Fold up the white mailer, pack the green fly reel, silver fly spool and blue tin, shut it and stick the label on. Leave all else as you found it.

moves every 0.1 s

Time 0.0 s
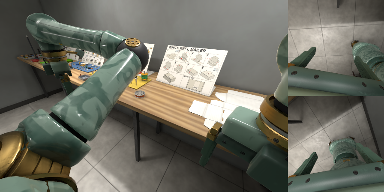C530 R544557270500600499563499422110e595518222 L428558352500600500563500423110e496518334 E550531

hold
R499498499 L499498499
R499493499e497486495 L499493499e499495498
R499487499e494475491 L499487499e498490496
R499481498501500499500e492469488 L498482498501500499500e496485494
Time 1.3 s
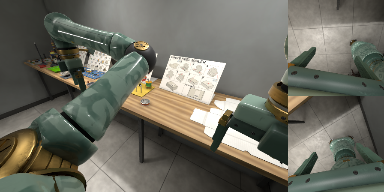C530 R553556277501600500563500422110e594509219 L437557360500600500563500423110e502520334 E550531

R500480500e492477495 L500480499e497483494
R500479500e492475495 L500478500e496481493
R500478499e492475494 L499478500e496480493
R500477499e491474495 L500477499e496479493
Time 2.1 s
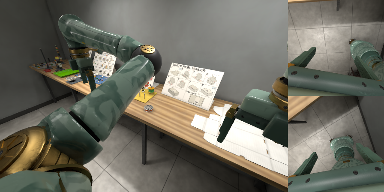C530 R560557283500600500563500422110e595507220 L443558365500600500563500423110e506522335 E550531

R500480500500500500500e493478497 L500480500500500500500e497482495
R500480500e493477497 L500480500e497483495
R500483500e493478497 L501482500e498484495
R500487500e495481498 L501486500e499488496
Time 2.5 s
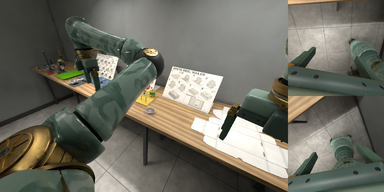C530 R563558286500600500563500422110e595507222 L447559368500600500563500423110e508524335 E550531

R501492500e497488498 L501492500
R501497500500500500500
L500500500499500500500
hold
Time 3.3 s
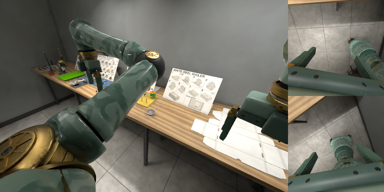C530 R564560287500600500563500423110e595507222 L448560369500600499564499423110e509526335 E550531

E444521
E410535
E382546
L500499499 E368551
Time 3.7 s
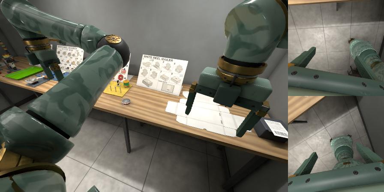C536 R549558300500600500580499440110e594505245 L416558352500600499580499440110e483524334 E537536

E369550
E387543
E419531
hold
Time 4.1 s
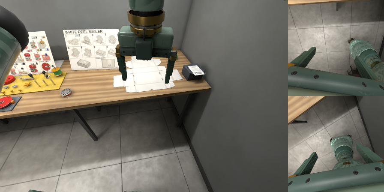C548 R503553315500600500600499492110e571501292 L363554288501600500600499493110e430519308 E504548

hold
hold
hold
hold
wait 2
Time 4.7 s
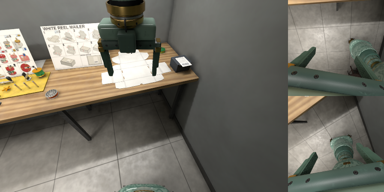C550 R497553315501600500600499499110e567500297 L360553278501600500600499500110e424519303 E500550

hold
R499500498499501501500
R498501497498502502500
R496501495496504504500e502500500
R493502493494506505500e504501500
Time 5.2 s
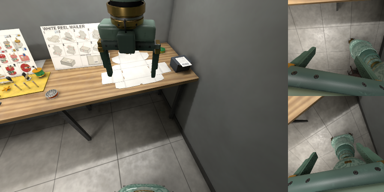C550 R496553314497600497600502496110e567501298 L360553278501600500600499500110e424519303 E500550

R491502490492509507500e503502501
R489502488490511508500e505504502
R486501487487513510500e506504502
R484499486485516511500e507506503
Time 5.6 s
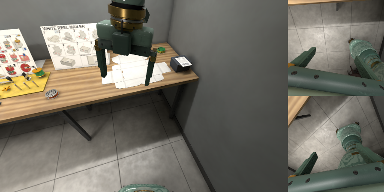C550 R491554310485598484597512480110e569502298 L360553278501600500600499500110e424519303 E500550

R481497486482519512500e508507503
R479494486480521513500e509507503
R477489488477524513500e510508503
R475484491473528513500e511509503
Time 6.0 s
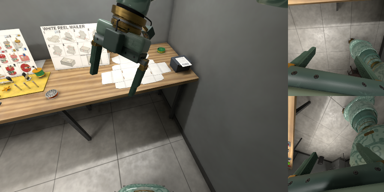C550 R483552304461586467583518448110e572505299 L360553278501600500600499500110e424519303 E500550

R474480495469531513500e512510503
R474476502466533512500e513509502
R475473510463535511500e512511503
R478471520459537511500e513512503
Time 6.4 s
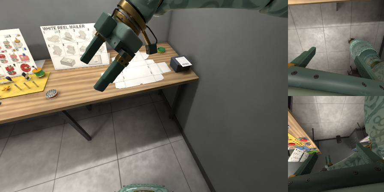C550 R472542305429557458548495412110e577508300 L360553278501600500600499500110e424519303 E500550

R482471530455538510500e516513502
R488474542452539509500e514513502
R494479552448540508500e515515502
R502488560445540508500e515515501 Le500500500
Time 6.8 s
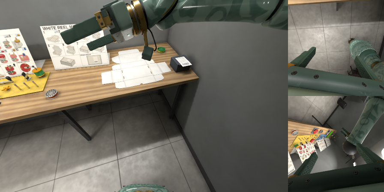C550 R466532322405523479502437422110e582513301 L360553278501600500600499500110e424519303 E500550

R511496566443540508500e515513501
R520510569442540508500e515513500
R529523568441540508500
R537536564440539508500
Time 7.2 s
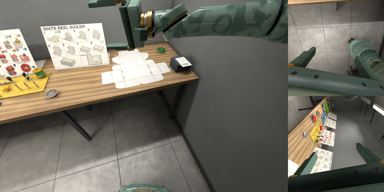C550 R474535350403511522488401500110e588519301 L360554278501600500600499500110e424519303 E500550

R543548555440539508500
R547556544441538508500
R551564531443538507500e514515498
R554567520445538506500e515515497
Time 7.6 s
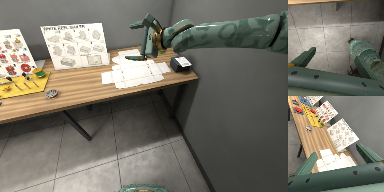C550 R493558369422534553522436573110e594524300 L360554278501600500600499500110e424519303 E500550

R558568509448539504500e515513496
R561561501453539501500e513510496
R560553492458536499500e515509494
R557546484462533498500e514508494
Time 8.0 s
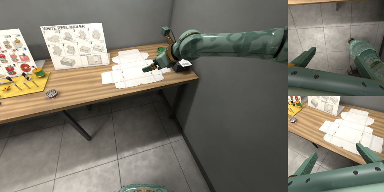C550 R517583370450569552567493574110e600529298 L360553278501600500600499500110e424519303 E500550

R552540478466531496500e511506495
R546534473469528495500e509507496
R540527471472524495500e510507495
R536522470475521495500e508506496
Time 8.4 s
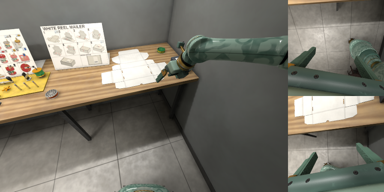C550 R537598359471591531591517538110e605532296 L360553278501600500600499500110e424519303 E500550

R531517472478519495500e507504496
R526513474481516496500e507505496
R521509477484513496500e505503497
R517506481487510496500e503501498
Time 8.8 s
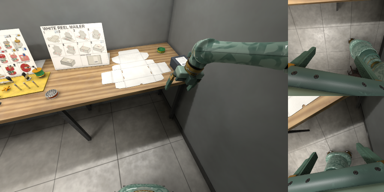C550 R548605348480598509598519510110e608534294 L360553278501600500600499500110e424519303 E500550

R513504485491507497500e503502498
R509503488493505498500e503503498
R505501493496503498500e500501500
hold
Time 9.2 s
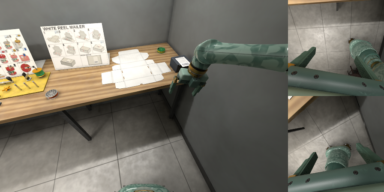C550 R552606343484599500599516499110e609535293 L360553278501600500600499500110e424519303 E500550

hold
hold
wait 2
L499500498499500501500
L498500495497500502500
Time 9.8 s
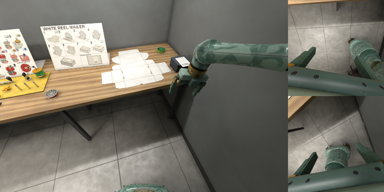C550 R552606343485599500599515499110e609535293 L360553278500600500600500500110e424519303 E500550

L497500492495500502500
L496501488493500503500
L495501484490500504500
L494500481487501504500
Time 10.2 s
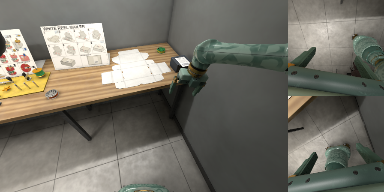C550 R552606343485599500599515499110e609535293 L358554274496600491600503499110e424524304 E500550

L493498479485501505500
L492497476483501506500
L492494474481501507500
L492490473478501508500
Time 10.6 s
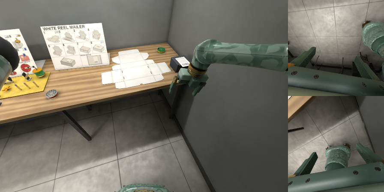C550 R552606343485599500599515499110e609535293 L355553265489594469599511496110e422534305 E500550

L492486473476501508500
L492482473474502508500
L493476475471502509500
L494471479469503510500
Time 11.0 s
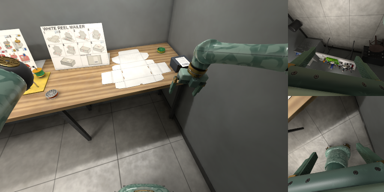C550 R552606343485599500599515499110e609535293 L351545253476572435597521487110e421549304 E500550

L496466484467503510500e494547488
L498462490465503510500e492549484
L501458498463504510500e493549480
L504456509461504511500e494549475
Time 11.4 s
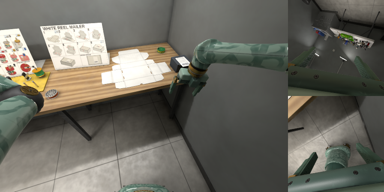C550 R552606343485599500599515499110e609534293 L351528249464528411592524470110e418568298 E500550

L508456519459505511500e494548471
L512458531457505511500e493548466
L516463543456505511500e493545461
L522470555454505512500e492542456
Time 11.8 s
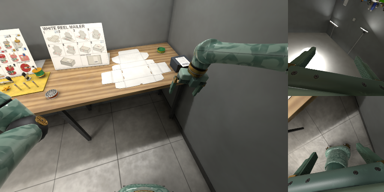C550 R552606343485599500599515499110e609534293 L355513259458475413587517454110e416587284 E500550

L530477565452505514500e491539451
L542485576449503517500e488534446
L559496586445499521500
L578514595441496528500
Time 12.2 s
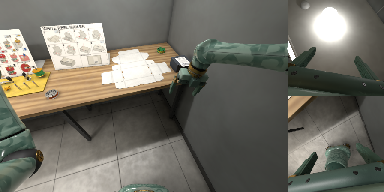C550 R552606343485599500599515499110e609534293 L370505288467417455583497444110e411602263 E500550

L597541601438494536500e475512436
L612577601436494543500e473503438
L616609591438498544500e473495448
L605617571445505535500
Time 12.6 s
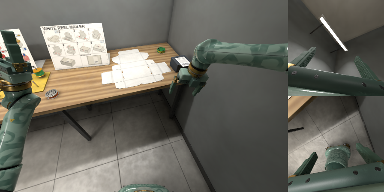C550 R552606343485599500599515499110e609534293 L417534334523415547589499455110e402604240 E500550

L592600556452513518500
L584566548459519501500
L583535543463523490500
L585516536466525487500
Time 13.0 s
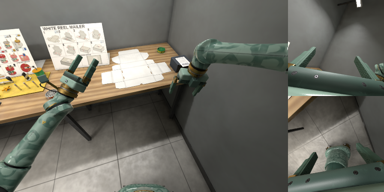C550 R552606343485599500599515499110e609534293 L453564355546456577576475440110e401602247 E500550

L586509525467525489500
L586509513468525493500e507478555
L584512501468524499500e508474552
L580516491469524504500
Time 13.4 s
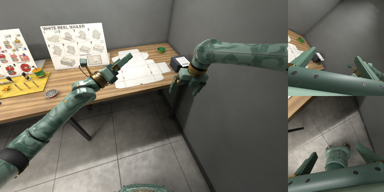C550 R552606343485599500599515499110e609534293 L484569362565480573552442438110e405595269 E500550

L570520483470521508500
L560525477471519513500
L548529473473517517500e507459540
L534530471475514519500e505456536
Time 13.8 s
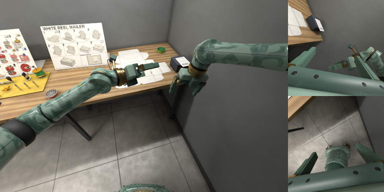C550 R552606343485599500599515499110e609534293 L514582353584523549547424455110e409582285 E500550

L521531471476511521500e506456531
L509530473478509522500e507457527
L498529476480506523500e507458523
L488527479483504524500e506460519
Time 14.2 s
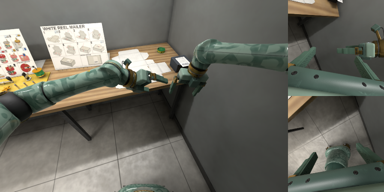C550 R552606343485599500599515499110e609534293 L518596342575560526566430473110e412565296 E500550

L480522483485502524500e506461515
L475518486487500523500e506463512
L472514489488498521500e505465509
L470511491490497520500e505468507
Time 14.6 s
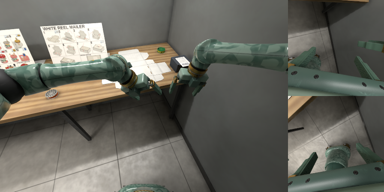C550 R552606343485599500599515499110e609534293 L510604336555583513583447483110e414551301 E500550

L469507494491497518500e504471505
L471504495493497516500e504474504
L473501496494497515500e504476503
L476499497495497513500e504480502
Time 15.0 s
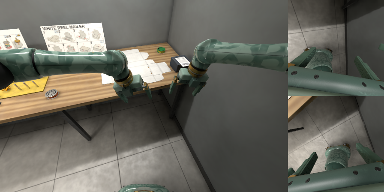C550 R552606343485599500599515499110e609534293 L496607333530595504595470494110e415540303 E500550

L479498498496497511500e504483501
L483498499497497508500e502487500
L487498499498498506500e502490500
L492498499499499504500
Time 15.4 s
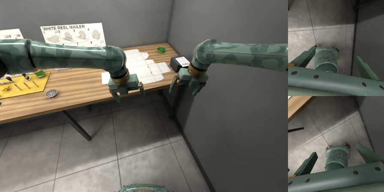C550 R552606343485599500599515499110e609534293 L489607333519598500598481498110e416534303 E500550

L496499499
L499499500500499501500
hold
L500499500500500500500
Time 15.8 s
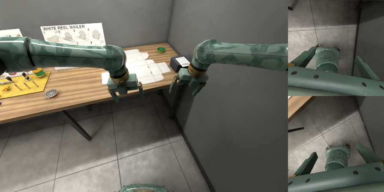C550 R552606343485599500599515499110e609534293 L487606333516599500599484499110e416533303 E500550

L500500499
hold
B501500500
B503501500
B505502500
R500500500 B507502500
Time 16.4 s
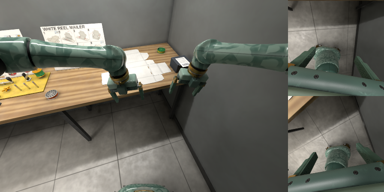C550 R552606343485599500599515499110e609534293 L487606333516599500599484499110e416534303 E500550

B508502500
B510502500
B511503500
B513504500
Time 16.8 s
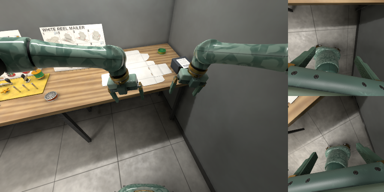C550 R552606343485599500599515499110e609535293 L487606333516599500599484499110e416534303 E500550

B514504501
B516504501
B517505500
B519505500
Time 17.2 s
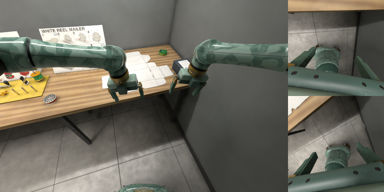C550 R552606343485599500599515499110e609535294 L487606333516599500599484499110e416534304 E500550

B520505500
B521506501
B522506500
B523506500
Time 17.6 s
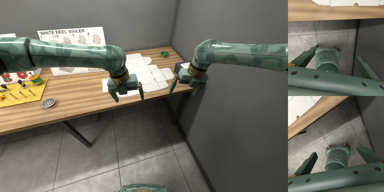C550 R552606343485599500599515499110e609535293 L487606333516599500599484499110e416534303 E500550

B523506500
B524507501
B525507501
B526507501
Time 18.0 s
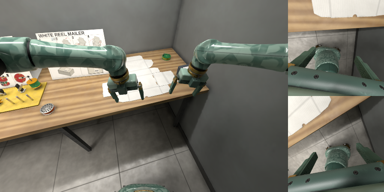C550 R552606343485599500599515499110e609535294 L487606333516599500599484499110e416534303 E500550

B526507500
B526507500
B526507500
B526507501
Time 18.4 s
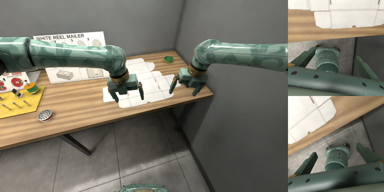C550 R552606343485599500599515499110e609534293 L487606333516599500599484499110e416534303 E500550

B526507501
B526507501
B526507500
B525507500
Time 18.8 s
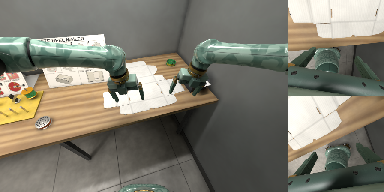C550 R552606343485599500599515499110e609535293 L487606333516599500599484499110e416534303 E500550

B524507500
B524507501
B524507501
B523506500
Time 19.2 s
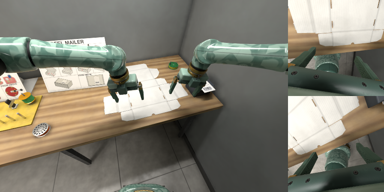C550 R552606343485599500599515499110e609535293 L487606333516599500599484499110e416534303 E500550

B521506500
B520505500
B519505501
B518505501
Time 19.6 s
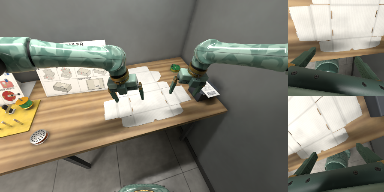C550 R552606343485599500599515499110e609535293 L487606333516599500599484499110e416534303 E500550

B517505500
B516504500
B514504500
B513504500
